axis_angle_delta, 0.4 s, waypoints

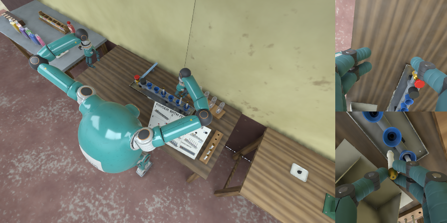R 483 -186 231, 0 0 -100, 83 -56 0, 6, tips 0 -13 145, 12 10 147, -12 11 147. L 299 471 315, 0 0 -100, 97 24 0, 56, tips 0 37 145, 12 -36 147, -12 -36 147. Base. Camera -142 -476 1219, 41 26 -88, 58 -81 3

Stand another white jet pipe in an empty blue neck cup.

right position: 1.9 2.4 -0.8; rotation: 0.04 -0.10 0.99 4.2; gripper: 0.2; thumb: 0.0 0.2 -0.1; index: 0.0 -0.1 0.0; middle: 0.0 -0.3 -0.1
left position: 0.0 0.0 0.0; rotation: -0.95 -0.32 0.02 0.1; gripper: 5.6; thumb: 0.0 0.0 0.0; index: 0.0 0.0 0.0; middle: 0.0 0.0 0.0
base: 0.0 0.0 0.0
